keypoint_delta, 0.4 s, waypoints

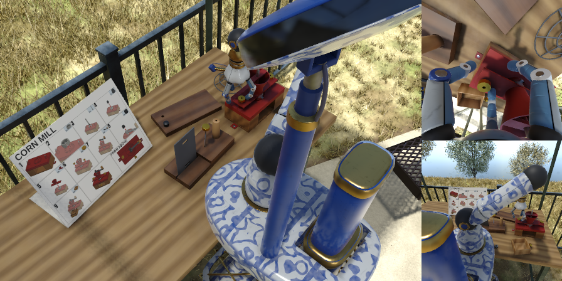R 97 1103 1132, 1 100 0, 67 -1 74, 66, tips 0 -40 147, 35 20 147, -37 22 146. Base. Camera 1233, 0 77 64, 100 0 0

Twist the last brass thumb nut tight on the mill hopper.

R475500503466501463535500539t500474500i525513500m479511501 B500500500
